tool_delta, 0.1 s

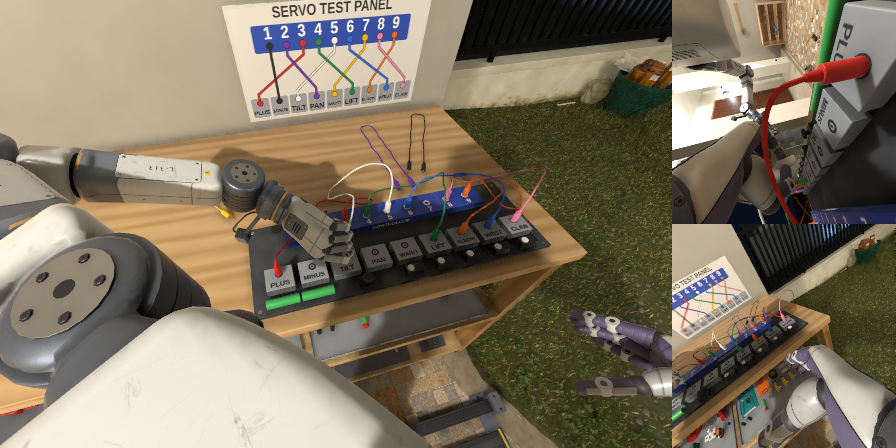R 351 419 120, -76 53 37, 51 15 85, 96, tips 15 -12 123, 21 106 124, 4 106 125, -13 107 122, -28 104 102. L 28 438 324, 80 50 32, -39 4 92, 0, tips 19 -35 106, 18 -57 108, 7 -45 63, -10 -43 56, -22 -42 51. Base. Head 40 50. Camera 525, 0 77 64, 100 0 0

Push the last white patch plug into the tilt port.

R500500500t500500500 L515500508501500501499t500493497i502508496m500500500r500500500l501501501 B500500500 E499500
